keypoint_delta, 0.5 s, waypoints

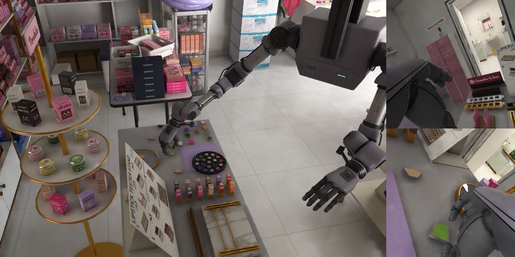R -113 1085 1315, 0 100 0, -64 0 -77, 22, tips 15 21 108, 23 71 110, 5 44 74, -11 40 66, -27 38 59. L 386 790 729, -53 84 -13, 63 49 59, 96, tips 15 12 123, 26 -105 124, 5 -106 125, -16 -106 122, -40 -102 103. Base. Camera 1102, 0 58 81, 100 0 0

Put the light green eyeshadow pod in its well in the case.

R505516492502501503497501496t500500500i500500500m500500500r500500500l500500500 L500500500 B500500500
